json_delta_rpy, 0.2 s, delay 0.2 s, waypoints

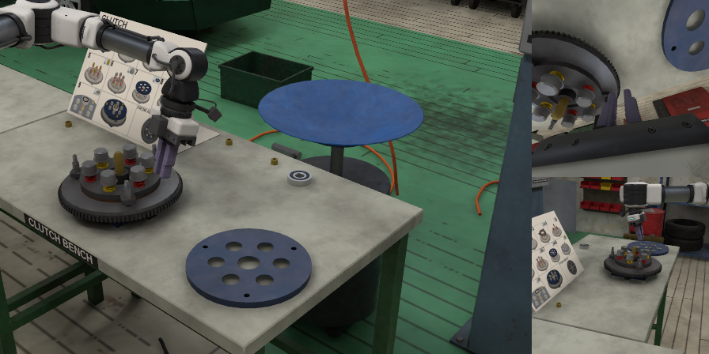R 637 -88 131, -31 -2 -95, 7 -100 0, 14. Base. Camera 63 -1258 820, 51 71 -48, 82 -57 1

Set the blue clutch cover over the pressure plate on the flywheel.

{"arm": {"position": {"x": 23.8, "y": -96.6, "z": -24.4}, "rotation": {"roll": -0.9, "pitch": 9.1, "yaw": 11.9}}, "base": {"forward": 0.4, "left": 0.3, "turn_left": 0.0}}
